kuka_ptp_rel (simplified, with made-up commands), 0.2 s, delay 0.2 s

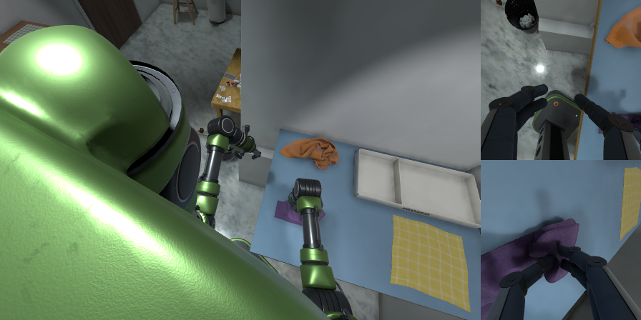R joints -39 8 77 3 -83 114, 439 -19 48, 17 -57 -80, 20 -78 60, 0, tips 0 -14 145, 12 3 147, -12 4 147. L joints 33 -10 113 46 -96 91, 418 335 152, 17 0 -98, 48 -87 8, 40, tips 0 29 146, 12 -28 146, -12 -28 146. Torso joints 735. Base. Head 44 62. Camera 79 47 942, 34 33 -88, 70 -72 0

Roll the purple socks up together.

R: PTP_REL {A1 -0.07, A2 0.14, A3 -0.25, A4 -0.09, A5 0.00, A6 0.07}
R: GRIP(31.9)
R: SET_thumb({thumb_x 0.0, thumb_y -5.5, thumb_z 0.3})
R: SET_index({index_x 0.0, index_y 8.9, index_z 0.1})
R: SET_middle({middle_x 0.0, middle_y 7.4, middle_z 0.0})
L: PTP_REL {A1 0.03, A2 0.03, A3 -0.05, A4 0.01, A5 -0.02, A6 -0.02}
L: GRIP(39.4)
